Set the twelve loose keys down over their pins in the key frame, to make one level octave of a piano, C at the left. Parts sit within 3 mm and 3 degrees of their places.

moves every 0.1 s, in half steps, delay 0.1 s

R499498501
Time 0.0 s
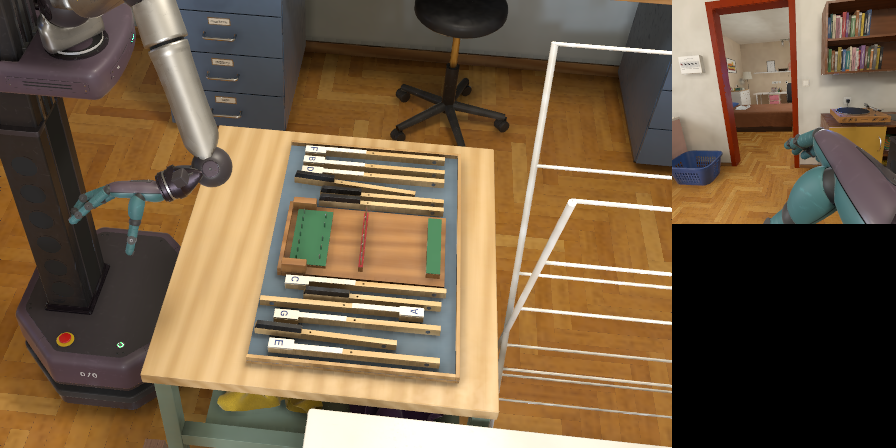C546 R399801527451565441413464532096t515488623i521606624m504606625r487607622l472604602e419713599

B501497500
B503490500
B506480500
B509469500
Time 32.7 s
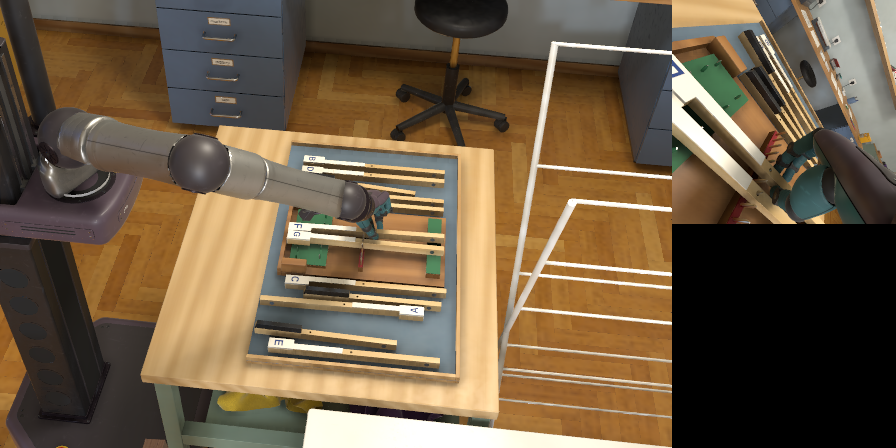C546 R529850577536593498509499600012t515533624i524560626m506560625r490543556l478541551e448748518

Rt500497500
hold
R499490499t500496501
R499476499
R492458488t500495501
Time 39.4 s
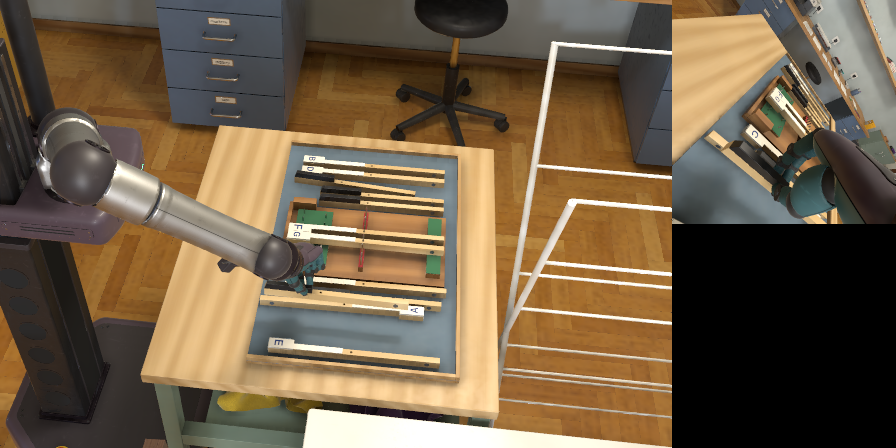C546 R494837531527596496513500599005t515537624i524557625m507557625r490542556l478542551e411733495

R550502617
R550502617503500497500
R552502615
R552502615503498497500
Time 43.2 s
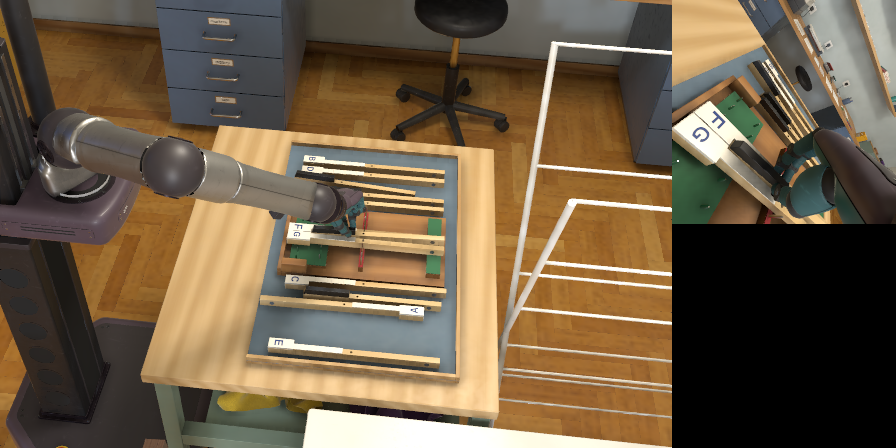C546 R514847575533594502512494599005t515537624i524557625m507557625r490543556l478542551e439743509

hold
hold
Rt502512496i499494498m499494497
Rt500501500i500501500m500499500
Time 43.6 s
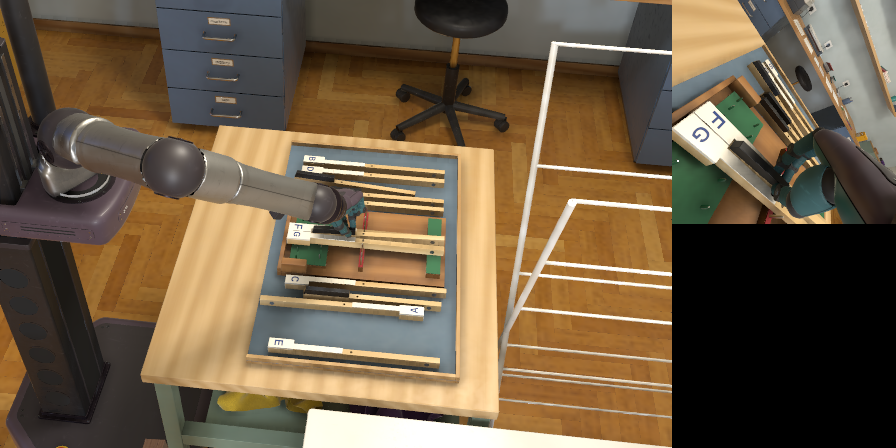C546 R514847575533594502512494599005t515537624i524557625m507557625r490543556l478542551e439743509

Rt500498500i500502500m500502500
Rt500496500i500504500m500504500
hold
Ri500503500
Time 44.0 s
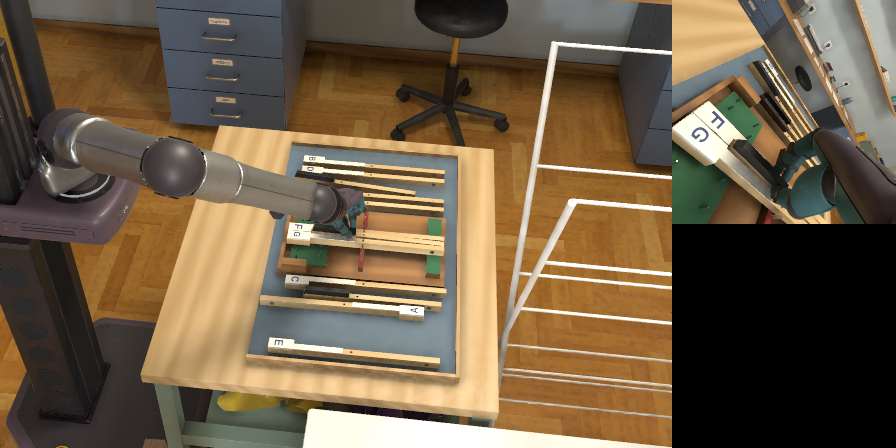C546 R514846575533594502512494599011t515533624i524560625m506560625r490543556l478542551e439743509

Rr500499502l500499501
Rm500501500r500497503l501497503
R497490500r500498506l500499504
R497476500r500499504l500499503
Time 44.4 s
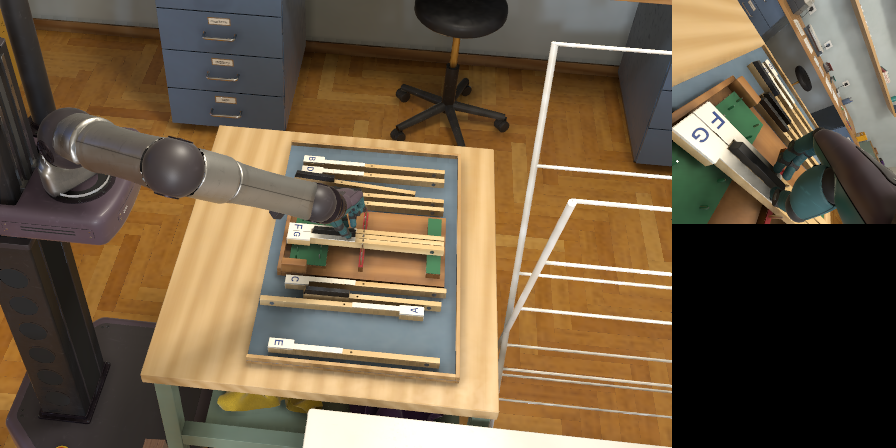C546 R514846575533594502512494599015t515532624i524562626m506562625r490540559l478540553e439743509

R501462483499500501500l500500506
R503456453r500500502
R506462418497498500500r500500502
R508478390497498500500r500500502
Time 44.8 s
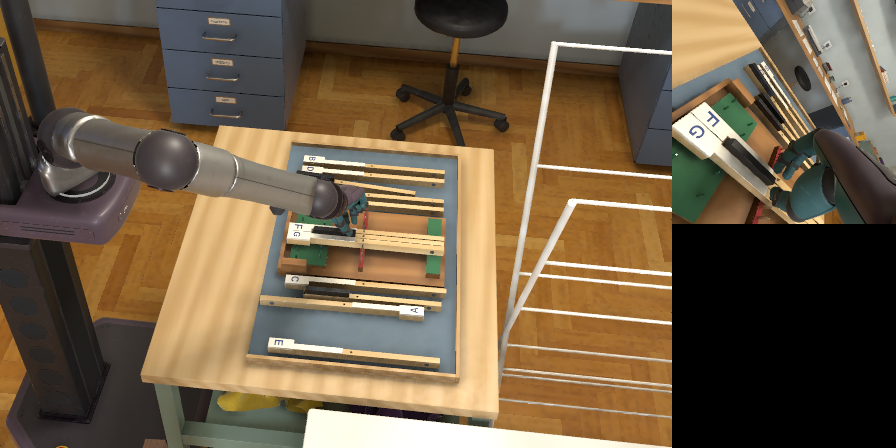C546 R515840569533594501512495599015t515532624i524562626m506562625r490540563l478539559e435739508

R508492376r500500502
R510500369497500503500r500500502
R510502366497500503500r500500502
R510502366
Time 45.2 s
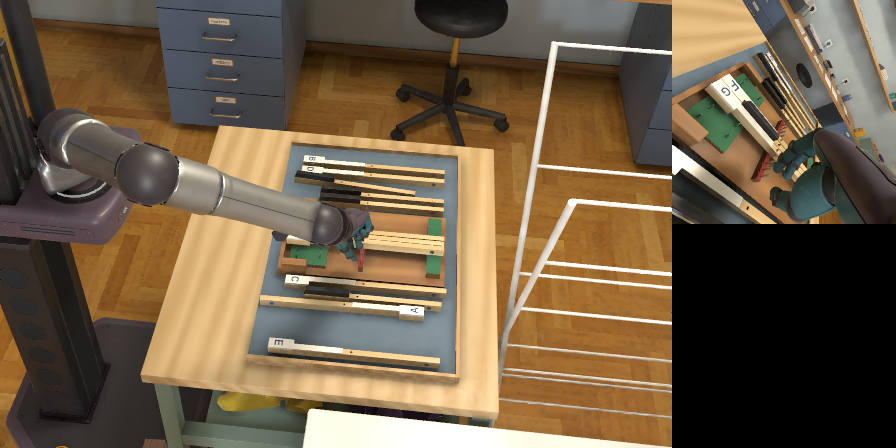C546 R517839547532595500511496599015t515532624i524562626m506562625r490540565l478540559e429742501

R509502367496498501500
R510504369
R510502369496498501500
R510504369496500501500
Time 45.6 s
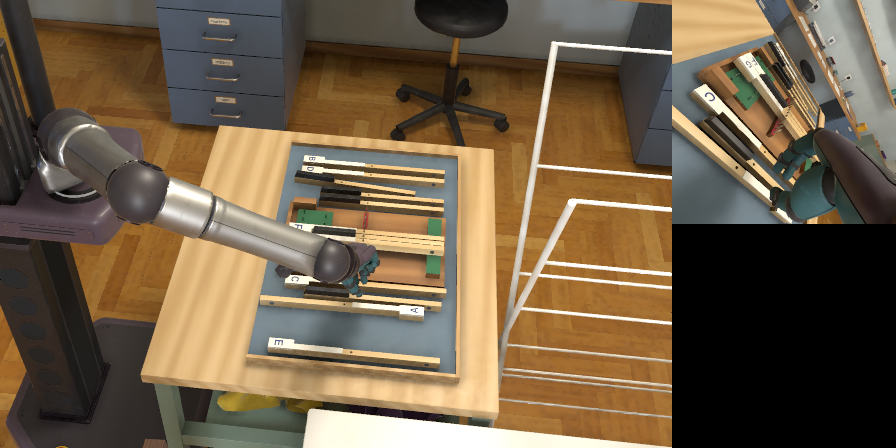C546 R519840523532595499510498599015t515532624i524562626m506562625r490540566l478540559e427747497

R509514380
R509534397
R505550425499500501500
R502552455
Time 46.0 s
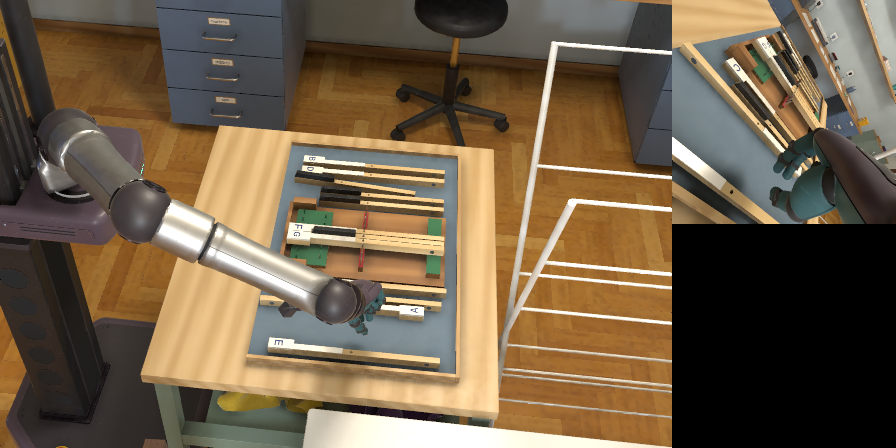C546 R521844504531595498510499599015t515532624i524562626m506562625r490540566l478540559e428757494

R499540479
R499522493497500500500
hold
R499500501
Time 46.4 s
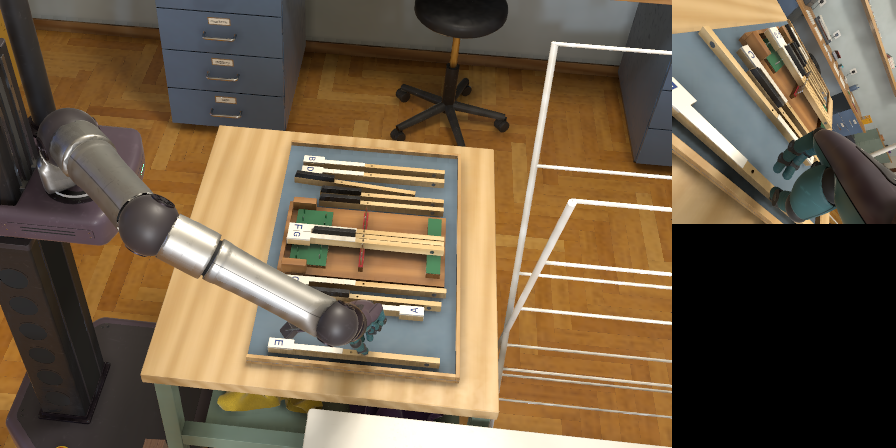C546 R521850501531595497510500600015t515532624i524562626m506562625r490540566l478540559e430761494

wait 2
R500506503t500498500i500501500m500501500
R500516503
R500528503
R500534503m500501500
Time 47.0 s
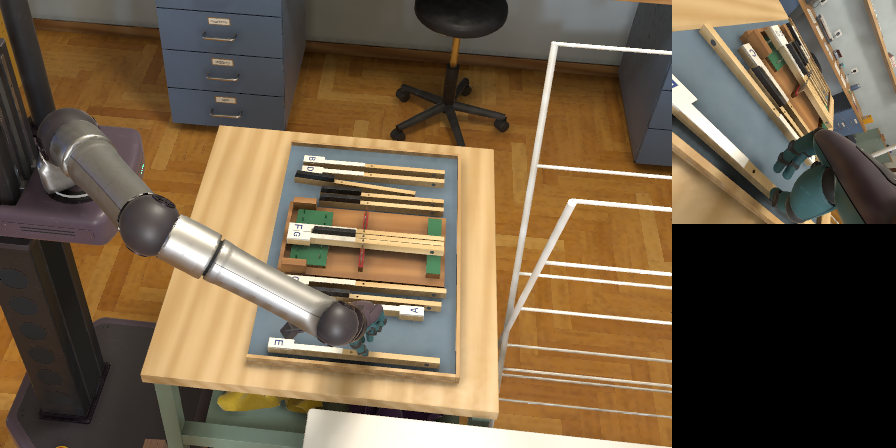C546 R522852502531595497510500599017t515530624i524563626m506563625r490540566l478540559e430763495

R498534504501500499500
R497530503
R499518501
R499508501
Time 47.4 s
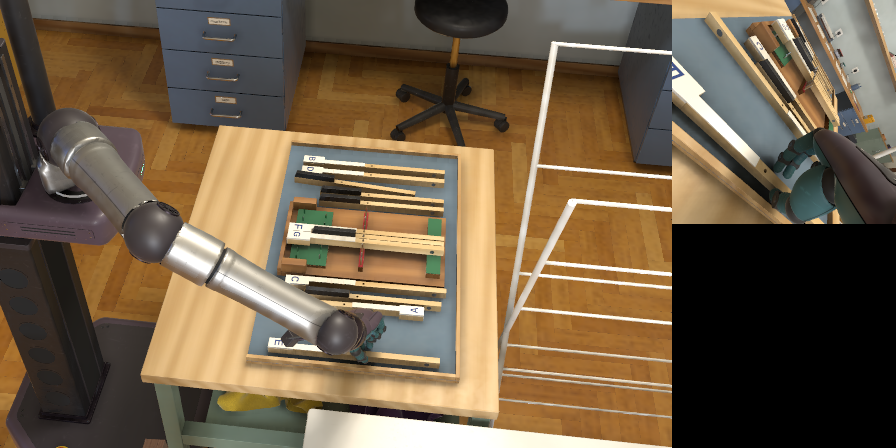C546 R522857502531595497510500599018t515530624i524563626m506564625r490540566l478540559e431766494

hold
hold
hold
R497498500t500505500i500495500m500495500
R497498497
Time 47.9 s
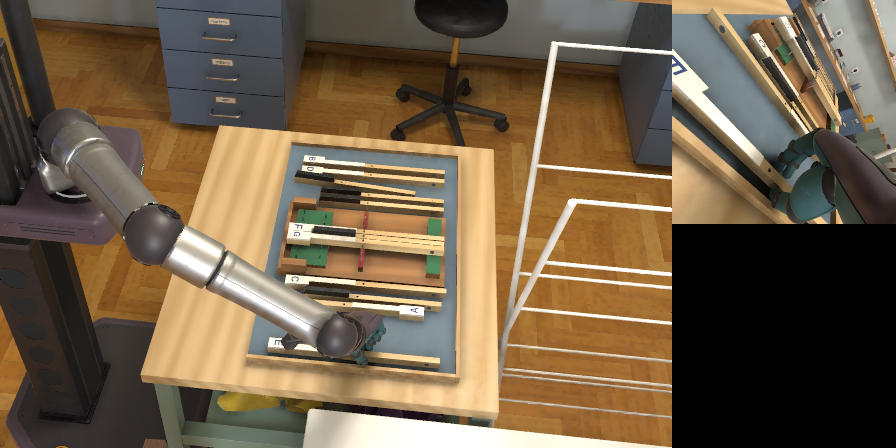C546 R522858502531595497510500599018t515530624i524563626m506564625r490540566l478540559e431767494

Ri500494500m500495500
Rt500499500i500496500m500495500
Rt501504499i499497499m500498499
Rt501512496i499494497m499496497r500500498l501500498
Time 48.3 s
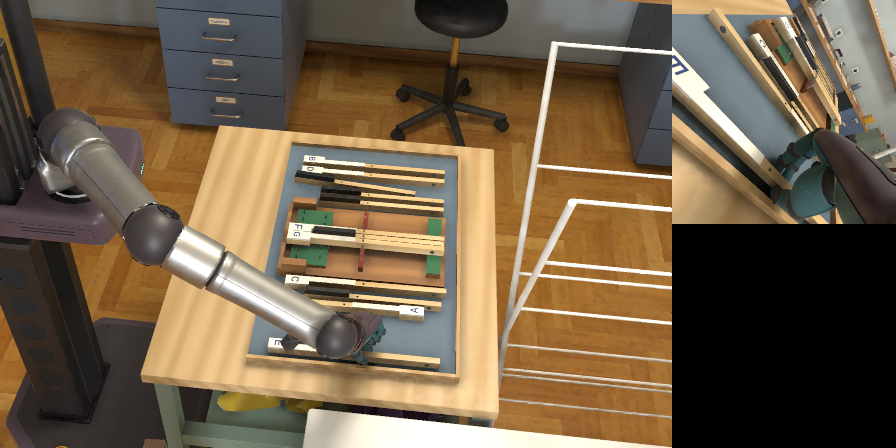C546 R521858501531595497510500599011t515532625i524558626m507558626r490540566l478540559e431767494

Rt502520493i498492496m499494496r500500497
R499496501t502520493m499493497l501500497
R500484503t502518494m500492497r500500497
R500468503i498491497r500500497l501500498
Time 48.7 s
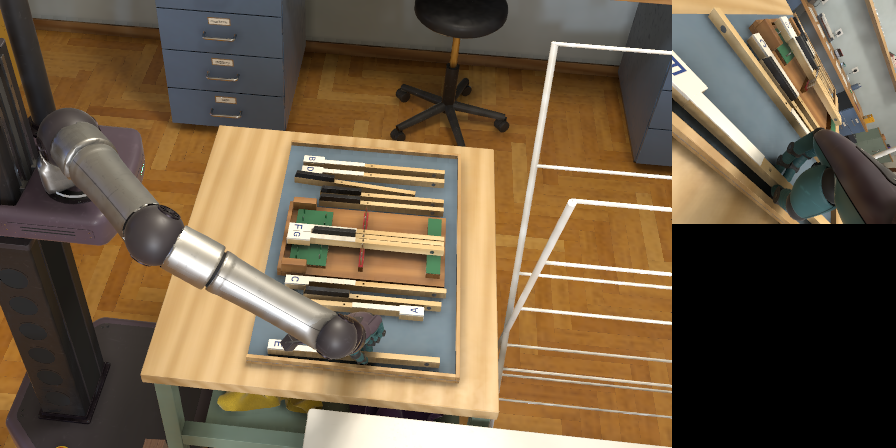C546 R521858501531595497510500599008t515535624i524558625m506559625r490540563l479540557e431767494

R499446501l501500498
R497430503t502517494r500500497l500500498
R497416503
R498416513r500501497l500500498
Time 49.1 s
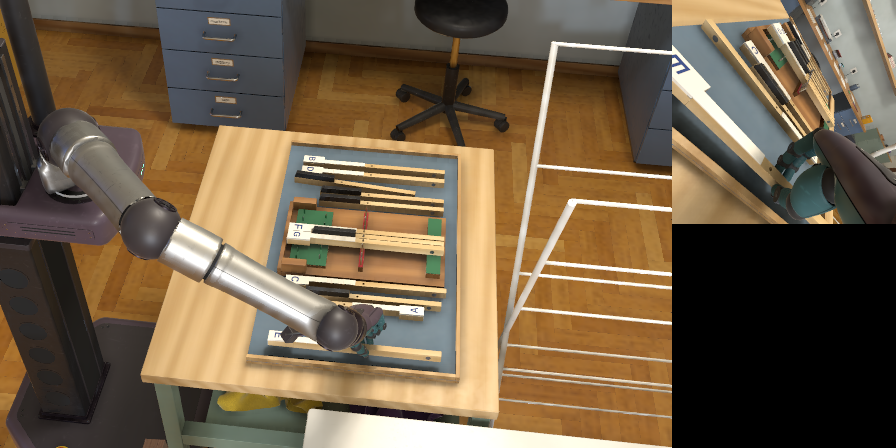C546 R521849502531595497510500599008t515535624i523558625m506559625r490540560l479540554e429759494

R504432545
R508456582
R512480614m499492496r500501499l500501499
R512492628
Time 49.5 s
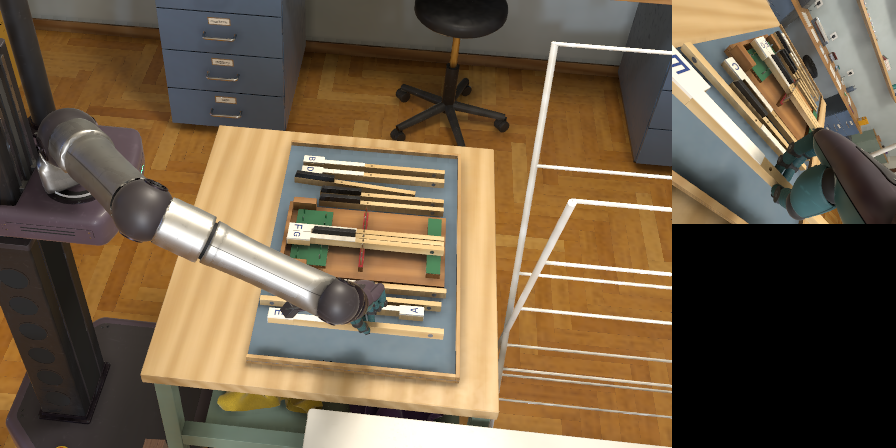C546 R522839510531595497510500599008t515535624i523558625m506559625r490541558l479540553e429751497

R513500632
R511502634499502499500r499501499l500501499
R511502634
R511502634
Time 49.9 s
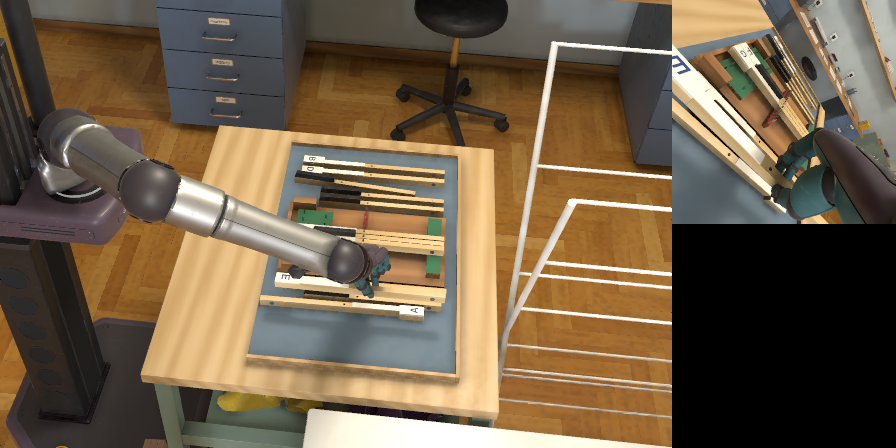C546 R525839533531595496511500599008t515535624i523558625m506558625r490542557l478541552e433745502

R511502634501500499500
R511502634
R510500632
R511500631500500497500
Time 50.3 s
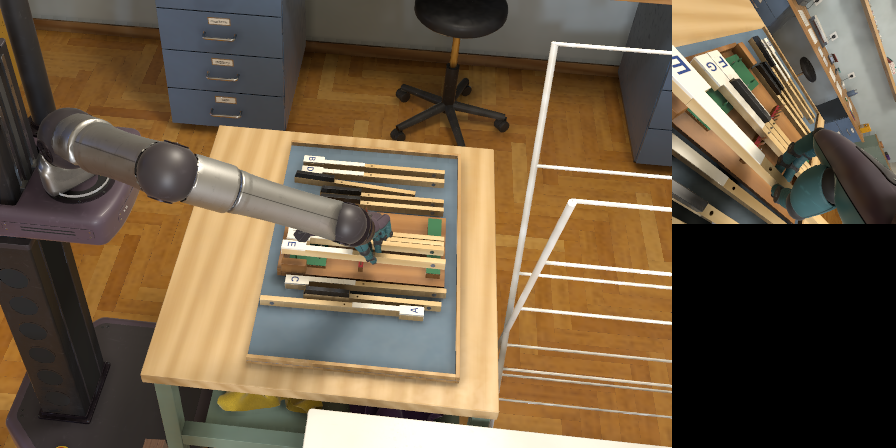C546 R527840556531595497511500599008t515535624i523558625m506558625r490542556l478542551e440743511

R510502621
R508504607
R505510577
R502514547
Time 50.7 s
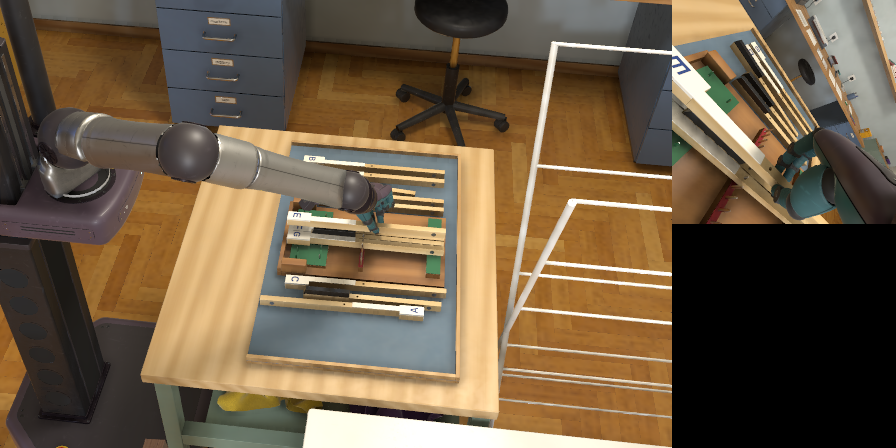C546 R529840576532595496511500599008t515535624i523558625m506558625r490542556l478542551e447742520

R501512521
hold
hold
hold
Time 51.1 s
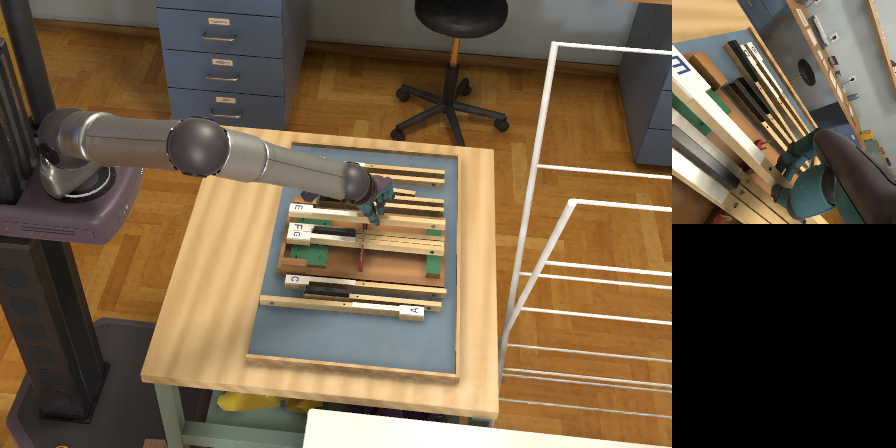C546 R530842581532595496511500599008t515535624i523558625m506558625r490542556l478542551e448743521

R499504499503498497500
R499508496506498497500
R499510496
R499508499t501517494i499491497r500501499
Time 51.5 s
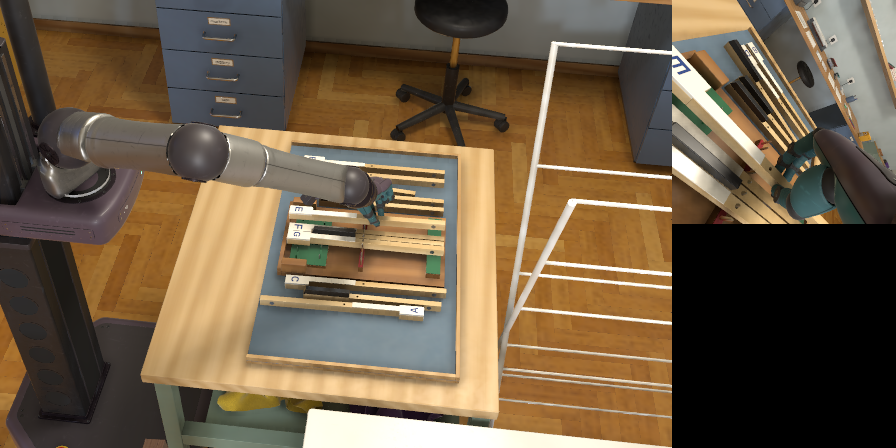C546 R530844580533594499510498599008t515535624i523558625m506558625r490542556l478542551e448745519

R499510501501498499500
R497510500
R497510500500500497500
R497508500
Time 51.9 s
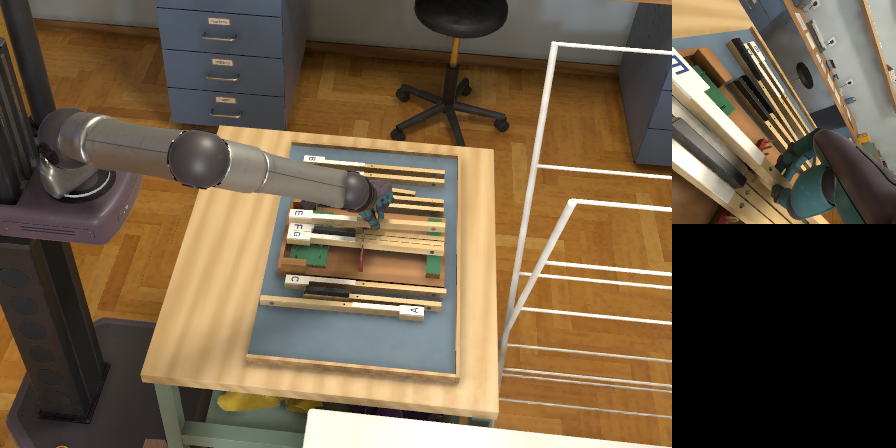C546 R530846580534594499510497599008t514535624i524558625m506559625r490543556l478542551e448747518

hold
hold
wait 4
R496500498
hold
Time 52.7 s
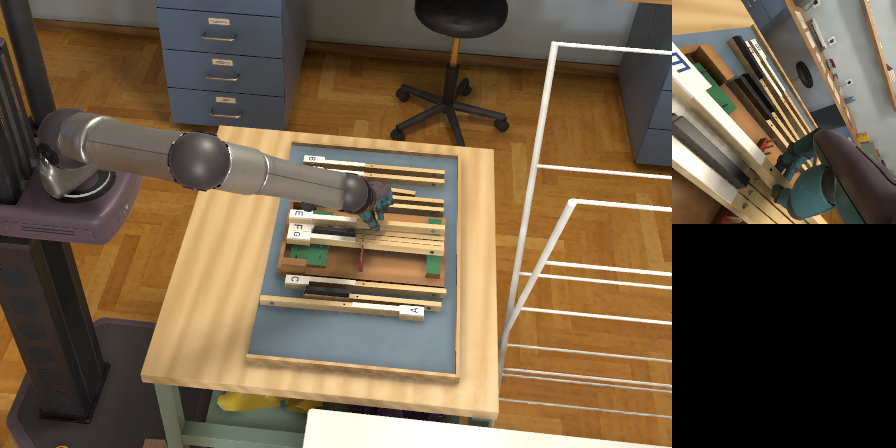C546 R530846580534594499510497599008t514535624i524558625m506559625r490543556l478542551e448748518

hold
hold
R496502498499500496500
R496504498499500493500
R494504500500500492500
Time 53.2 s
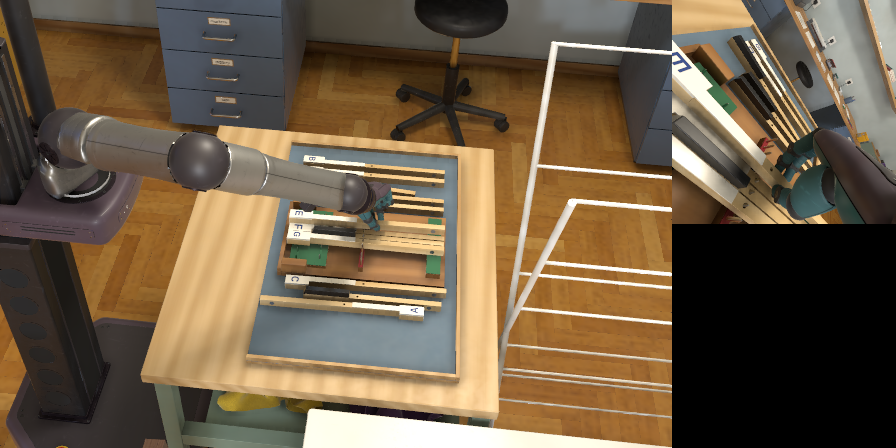C546 R530847580536593499510497599008t514536624i523558625m506559625r490543556l478542551e448748518

R494504500500500492500
R494502500499500493500
R494500500499500493500
R496500498
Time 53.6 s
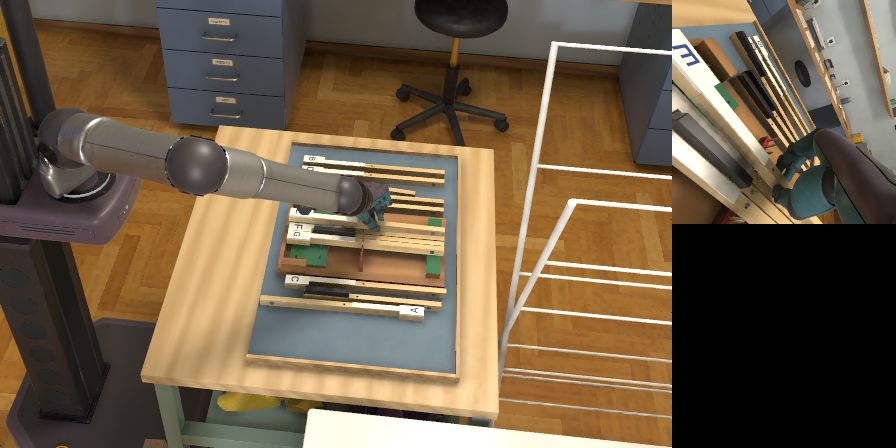C546 R530847580540592499510497599008t513536624i523558625m506559625r490543556l478542551e447748516

R496500498
hold
hold
Rt502512496i499493497m500494497
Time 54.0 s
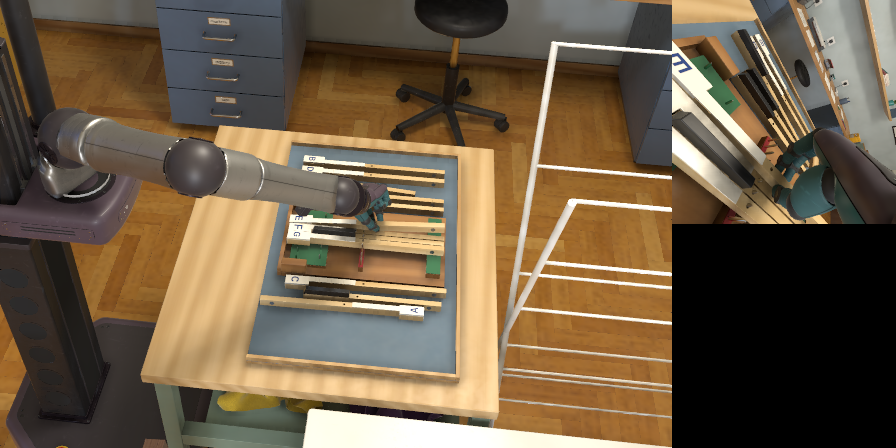C546 R529847580541591499510497599008t514536624i524558625m506559625r490543556l478542551e447749516

Rt501504499i500498499m500498499
Rt500499500i500501500m500501500
Rt500497500i500503500m500503500
Rt500497500i500503500m500503500
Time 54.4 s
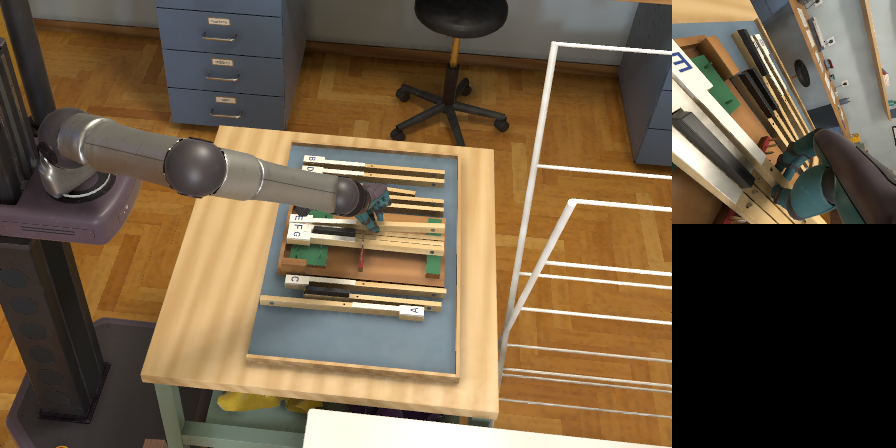C546 R529847580541591499510497599011t514534624i524560626m506560625r490543556l478542551e447749515

hold
Ri500502500r500499502l500499501
Rt501499500r500498506l500500503
R499496499t501499500m500501500r500499504l500499503
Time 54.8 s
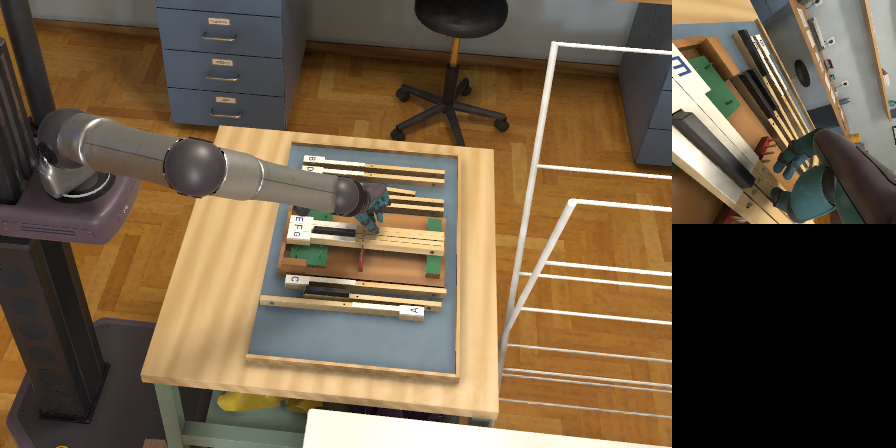C546 R529847580541591499510497599016t514532624i524563625m506562625r490542557l478541552e447749515

R497482500r500498504l501498506
R498466504r500499505
R502454528500500503500l500500503e506460533
R506454560498500504500r500501503l500500502
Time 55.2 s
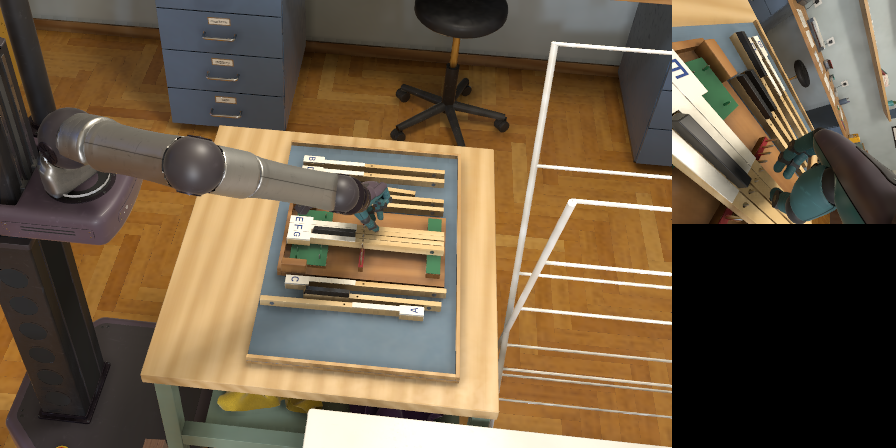C546 R529844581541591499510497599017t515531624i524563625m506563625r490540563l478539558e446745517

R511468595500500506500r500500502
R513486618498500507500
R513498629498500507500r500500501l501500501
R514500634497500506500
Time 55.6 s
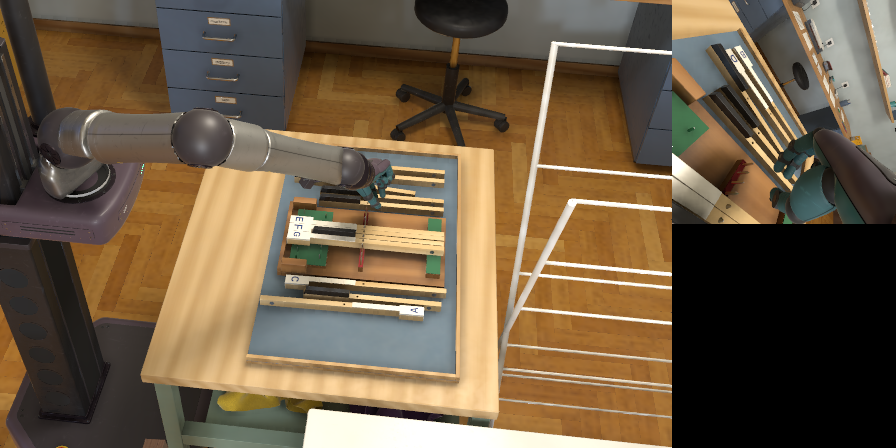C546 R531839597538593498510498599017t515531624i524563625m506563625r490540566l478539559e453740532

R511502634498500507500
R511506631498500507500
R509524614498500507500
R509542592
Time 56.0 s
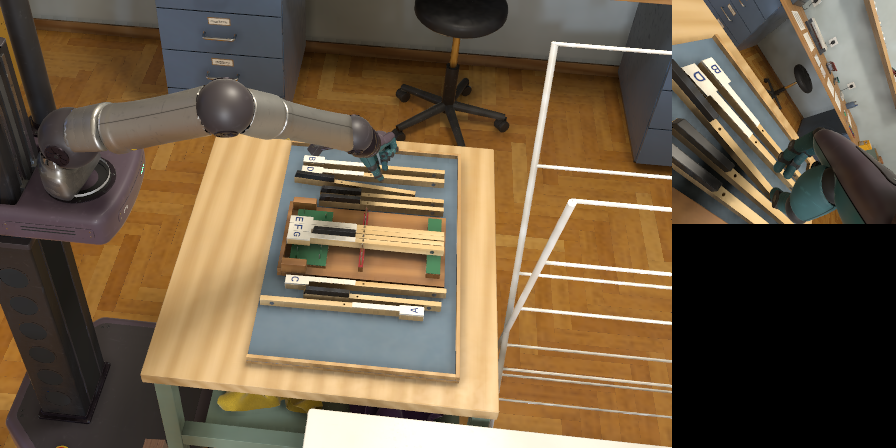C546 R534841620533594497510500599017t515531624i524563625m506563625r490540566l479539560e459742551

R506550560
R501546534
R500530511
hold
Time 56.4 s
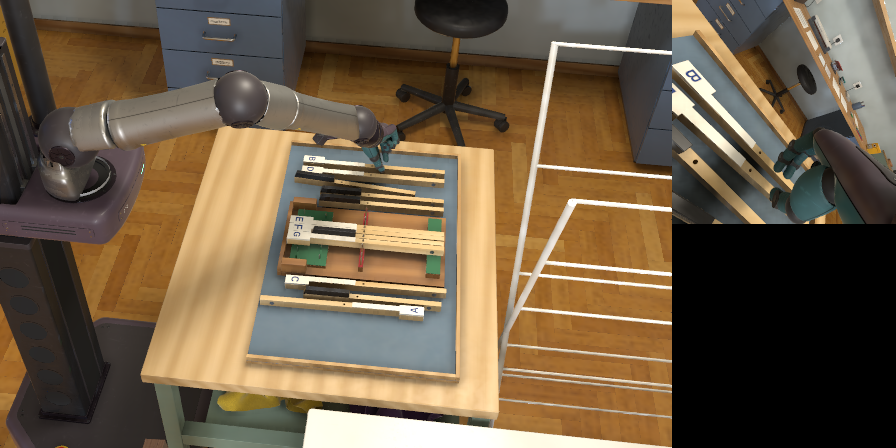C546 R535849630532595496510501599017t515531624i524563625m506563625r490540566l479539560e463748559

hold
R499498499
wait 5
R499496499
hold
hold
R500504497t501502500i500498500m500499500
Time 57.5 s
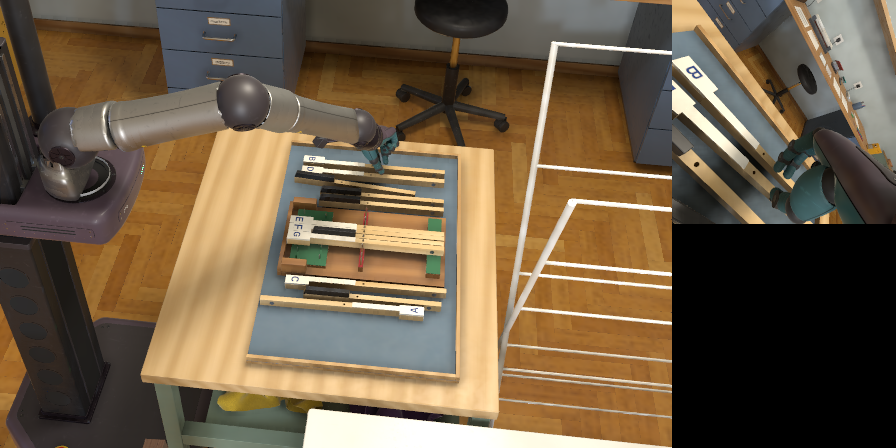C546 R535850631532595496510500599017t515531624i524563625m506563625r490540566l479539560e463749559

R502512496t501507499i499496499m500497499r500500498l500500498
R502522496t500502500i500499500m500499500r500500499l500500499
R500526497t500498500i500501500r500500501l500500501
R499528499r500500501l500500501
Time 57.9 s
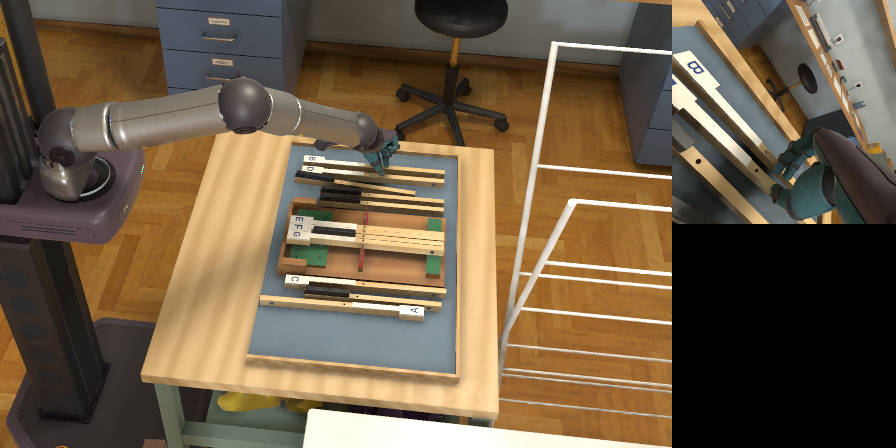C546 R535853630532595496510500599012t515534624i523561625m506562625r490540565l479539559e464751559

R499524499
R497516494
R498506491
R496500487
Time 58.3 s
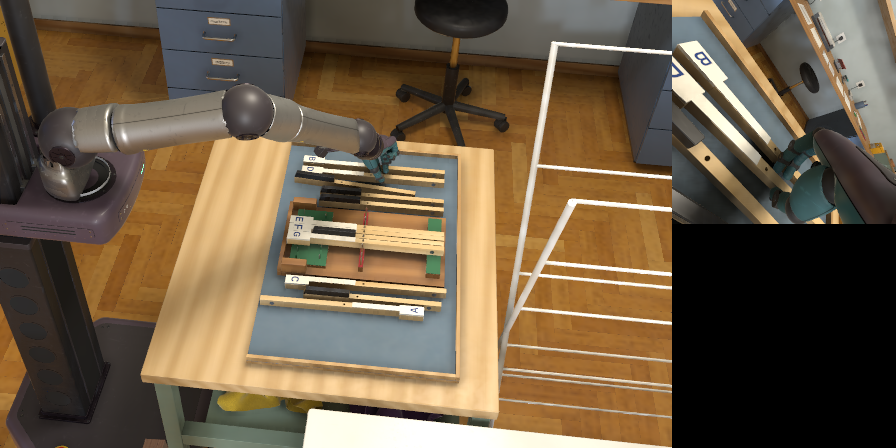C546 R535857630532595496510500599016t515531624i524563625m506562625r490540566l478539560e464754558

R496498487
hold
hold
R499498501
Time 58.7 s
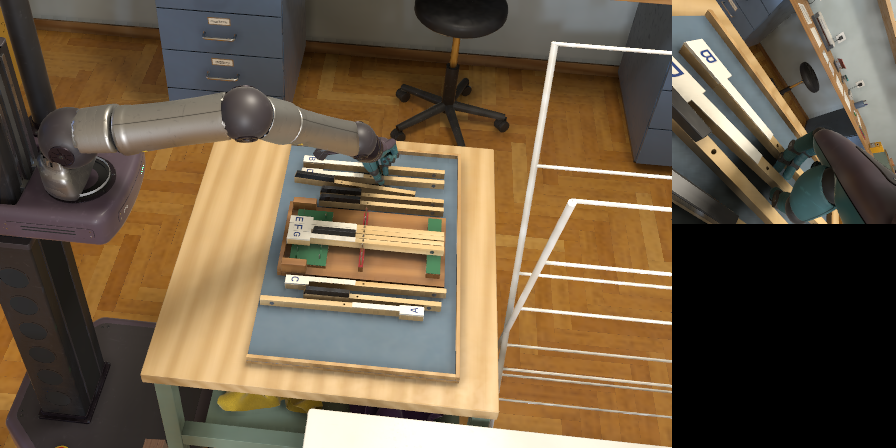C546 R535857628532595496510500599016t515531624i524563625m506562625r490540566l478539560e464754557

R498498504
R498500504
R499502501
R499504499
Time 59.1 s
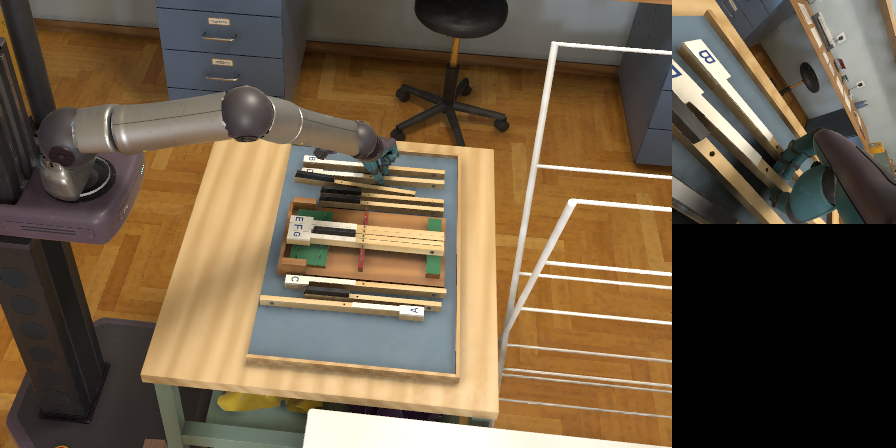C546 R535857629532595496510500599016t515531624i524563625m506562625r490540566l478539560e464754558

R499506499
hold
hold
hold
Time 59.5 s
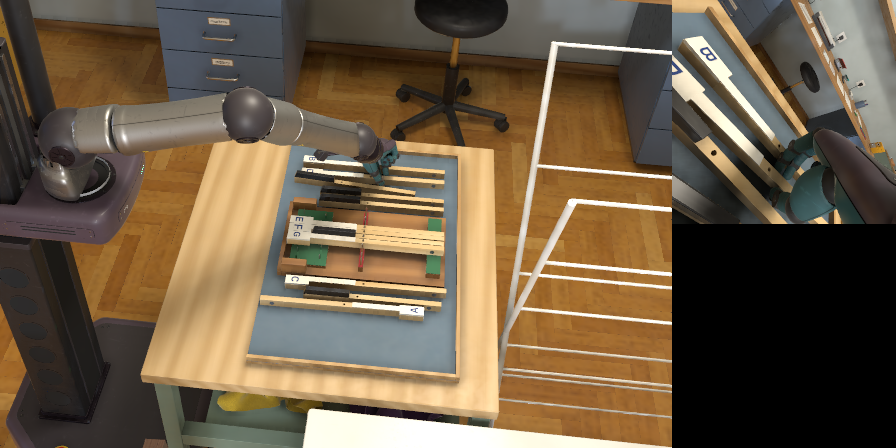C546 R535858629532595496510500599016t515531624i524563625m506562625r490540566l478539560e465755558

Rm500501500
hold
Rt500504500i500495500m500496500
hold
Ri500495500
Rt500499500i500499500m501500500
Rt501506499i499497499m500498499r500500499
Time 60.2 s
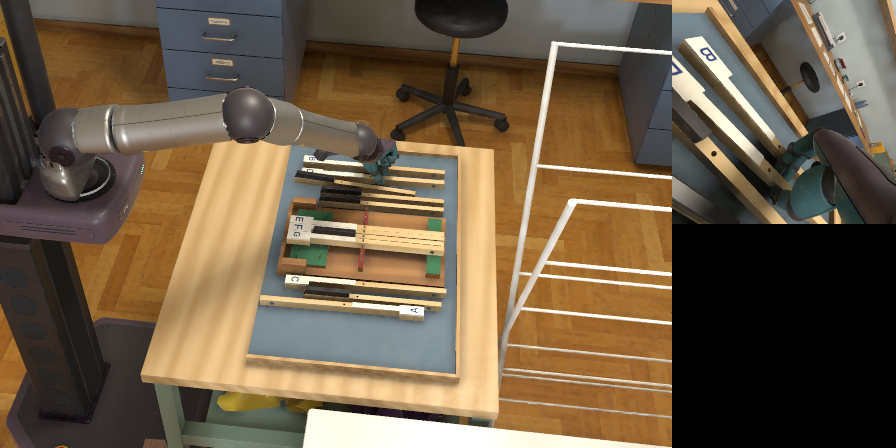C546 R535858629532595496510500599011t515533624i524559626m507559625r490540566l478539560e465755558

Rt501513496i499494498m500494498r500500497l501500497
Rt502518494i498491497m499492497
Rr500500497
R499492499t502517494i498490497m499491496r500500497l501500498
R499480499l501500498
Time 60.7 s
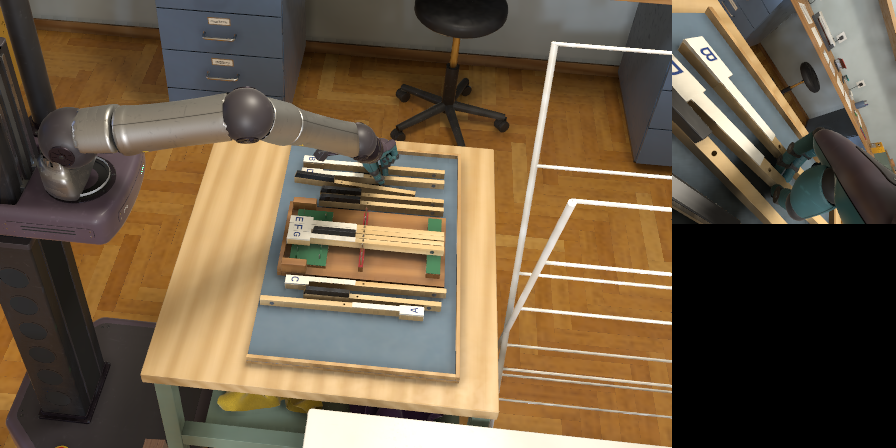C546 R535858629532595496510500599008t515535624i523558626m506558625r490540562l479539556e465755558

R499460499r500500497l500500498
R497438497r500500497l500500498
R497422497
R497416497r500501497l500501498
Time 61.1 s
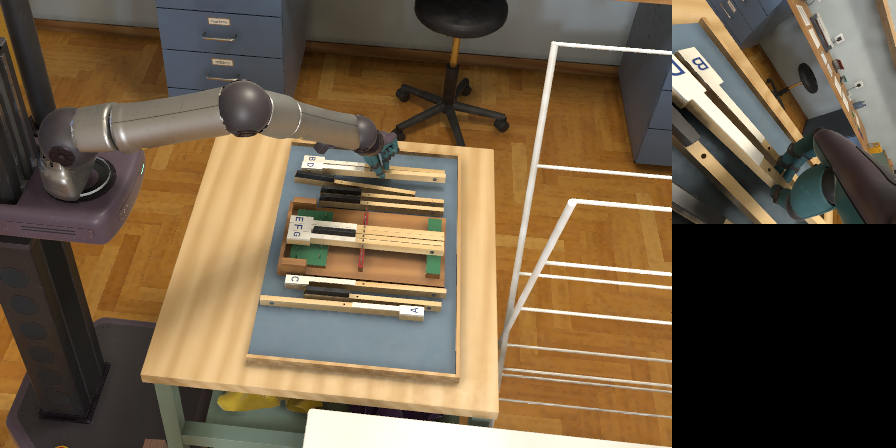C546 R535849629532595496510500599008t515535624i523558626m506558625r490540559l479539554e463748557

R495424477
R491444443500502500500
R487466406r500501499l500501499
R484486385501502499500e474480415
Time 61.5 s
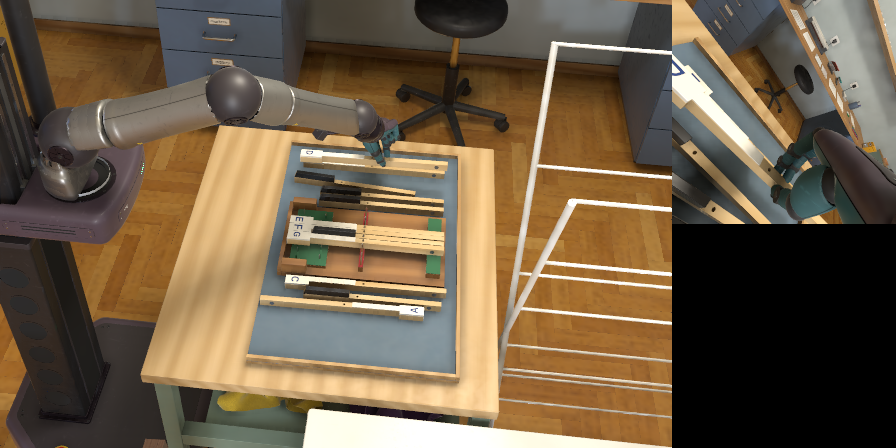C546 R534839621533594496511500599008t515535624i523558626m506558625r490541557l478541552e459740551

R483498375
R483504372501502499500r499501499l500501499
R484504376
R486504388
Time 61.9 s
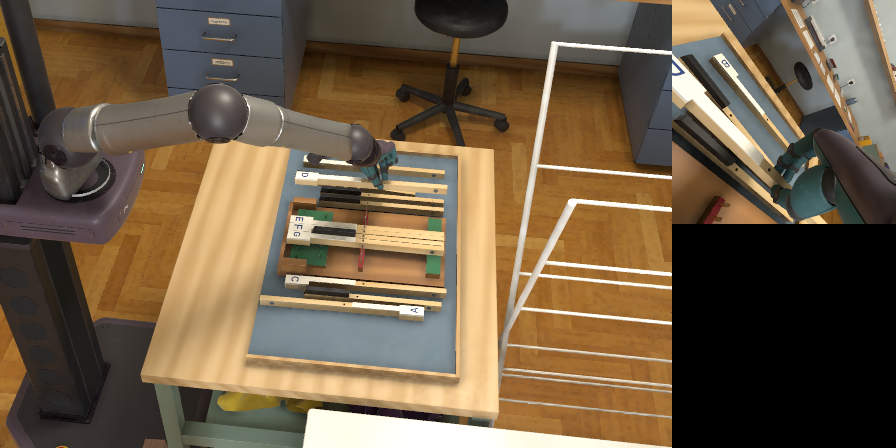C546 R532839599533594496512500599008t515535624i523558626m506558625r490542556l478542551e453739535

R487508412
R490516442
R493516469
hold
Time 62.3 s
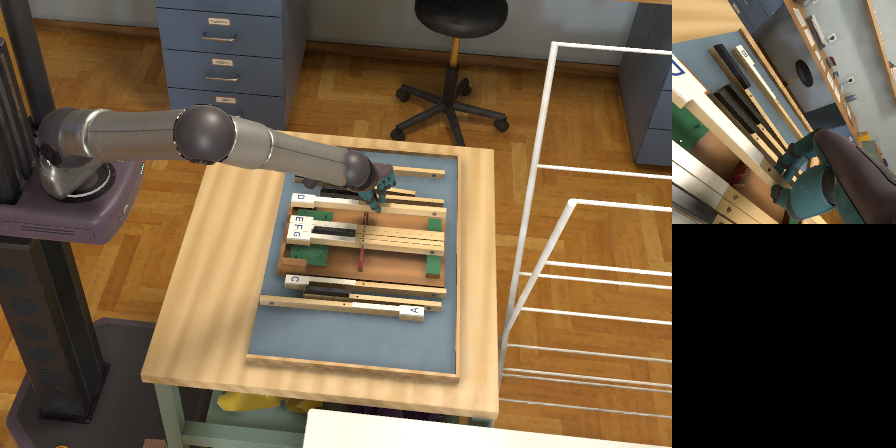C546 R530841587533594497512499599008t515535624i523558626m506558625r490542556l478542551e450741526

R499502496499502499500
R499500499
hold
hold
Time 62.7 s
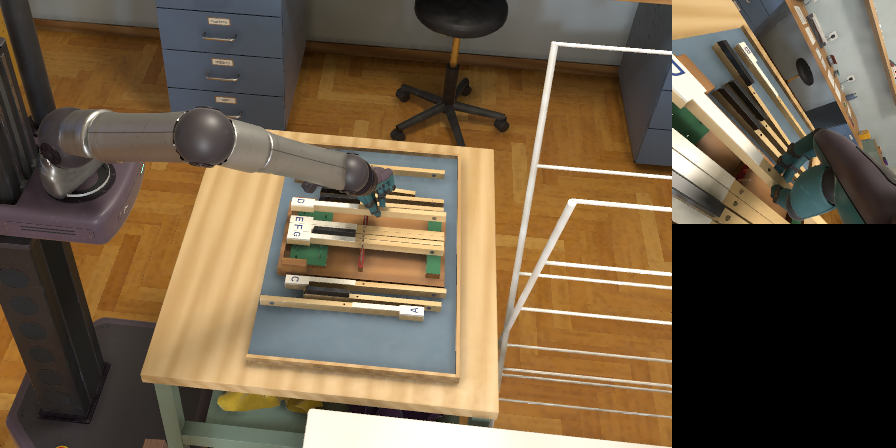C546 R531842587534594496513500599008t515535624i523558626m506558625r490542556l478542551e450741526

R499502501503496500500
R499506501504494502500
R499510501
R499510501
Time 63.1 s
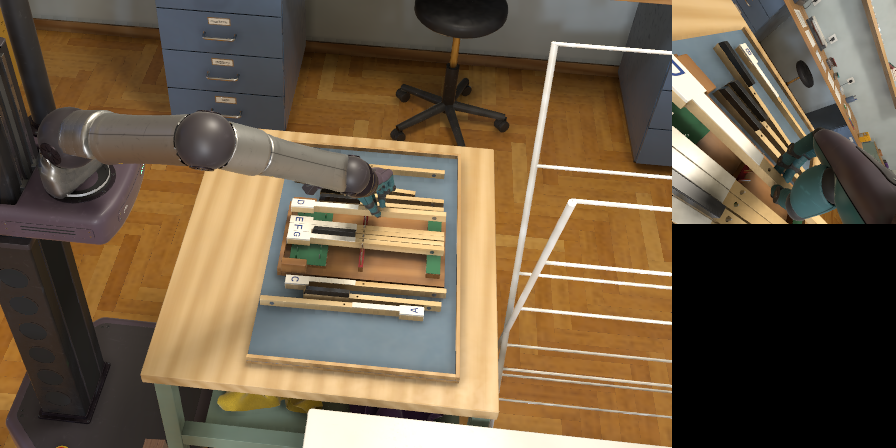C546 R531843587533594498510498599008t515535624i523558626m506558625r490542556l478542551e451743525

R497510500501498499500
R497508500
R499510499500500497500
R497508500
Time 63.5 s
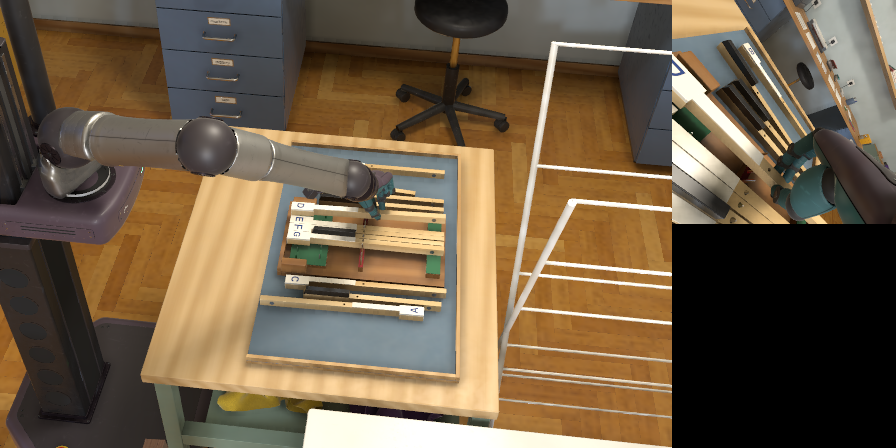C546 R531845587534594499510498600008t515535624i523558626m506558625r490542556l478542551e451745524

R497506500
Rt501517494m500493497r500501500
hold
hold
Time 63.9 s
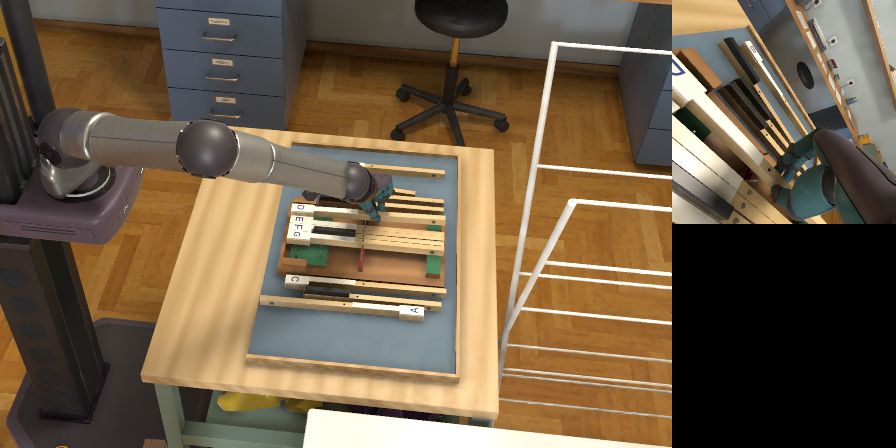C546 R531846587534594499510498599008t515535624i523558626m506558625r490543556l478542551e451746524

R499500499499498501500
R499504499
R499506501
R497508500
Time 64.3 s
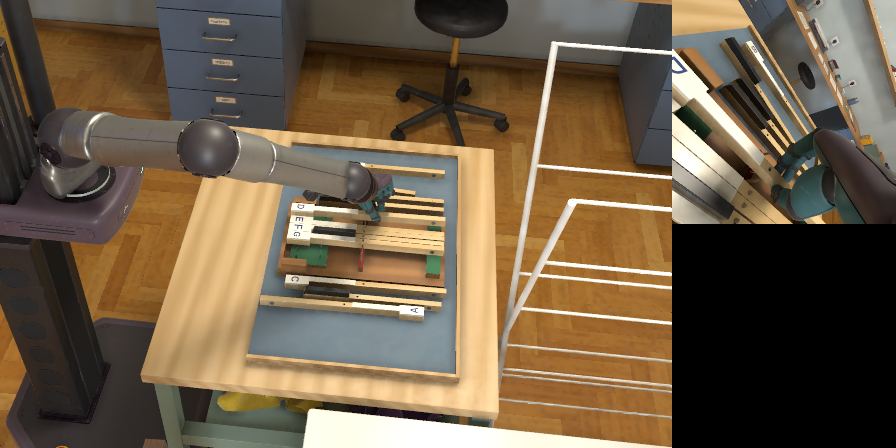C546 R531847587534594498509499600008t515535624i523558626m506558625r490543556l478542551e452746525

R499508499
R499510499
R499510499
R497510500499498501500
